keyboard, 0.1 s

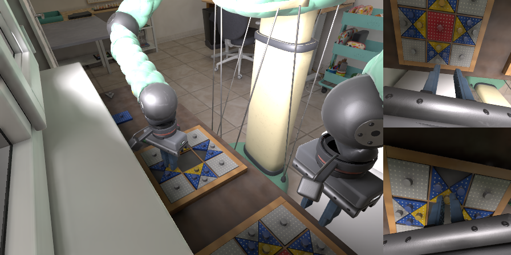R -92 467 448, 1 100 1, -82 0 57, 12. L 196 371 227, 0 100 0, -43 -1 91, 28. Base. Camera 502, -4 60 80, 100 7 0

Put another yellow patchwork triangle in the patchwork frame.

R> z15
